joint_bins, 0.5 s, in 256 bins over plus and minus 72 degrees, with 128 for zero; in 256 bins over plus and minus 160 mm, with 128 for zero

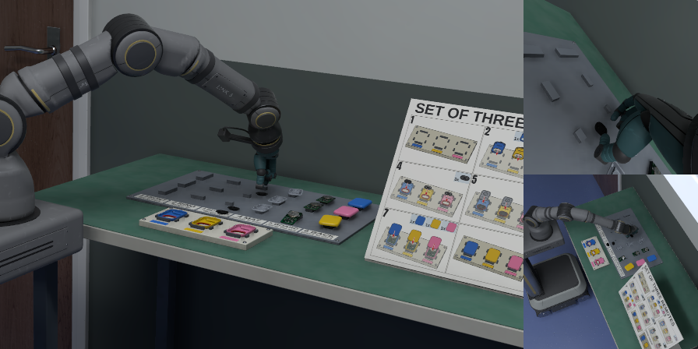R joints 46 53 21 70 18 35 -61, 585 -241 16, -1 1 -100, 98 21 -1, 16, tips 14 19 91, 14 59 91, 6 37 63. Torso joints 484. Base. Camera -993 -1041 503, 86 44 -25, 47 -88 6

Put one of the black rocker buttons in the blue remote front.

127 130 128 130 128 124 127 53 128 128 128 128 128 128 128 128 128 128 128 128 128
